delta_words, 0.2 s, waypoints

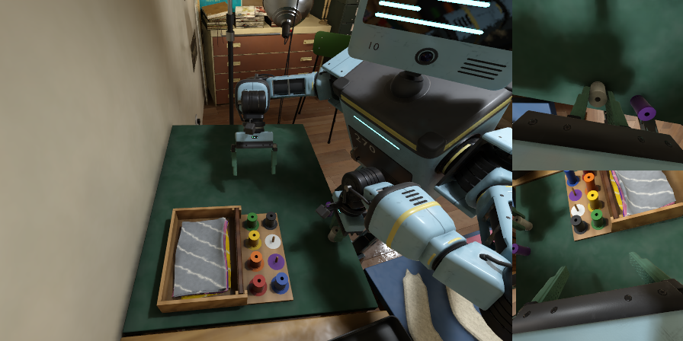R 26 542 543, 6 83 -56, -99 0 -10, 110. L 268 610 374, 0 100 0, -9 0 100, 29. Base. Camera 643, 4 70 71, 100 -6 0

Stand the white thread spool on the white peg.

L right 0 tipaway 0 close 29 B500500500
